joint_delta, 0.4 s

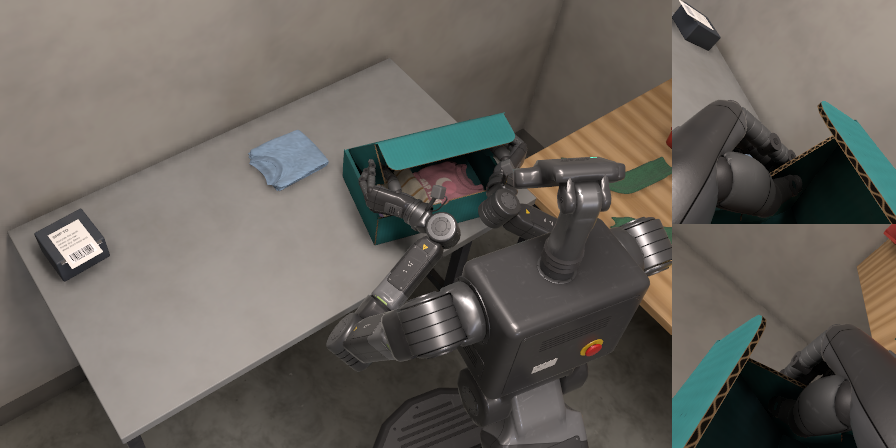R joints 24 24 -46 121 -55 -93 152, 502 -207 194, 100 4 -3, 4 -100 2, 0, tips 15 41 124, 19 54 125, 4 54 125, -12 52 121, -27 50 109. L joints 29 14 -55 115 -59 -94 151, 505 102 193, 99 -17 -3, -17 -99 -3, 0, tips 16 -38 124, 23 -51 126, 4 -50 125, -12 -47 121, -27 -48 109. Torso joints 286. Base. Camera -538 682 1560, 54 -26 -80, -39 -92 3

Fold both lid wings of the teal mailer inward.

R489508486496494501520500t498522490i500481491m500495498r500497499l500500500 L489504492497490504511500t500473488i496517493m501504498r500502499l500499501 B500500500
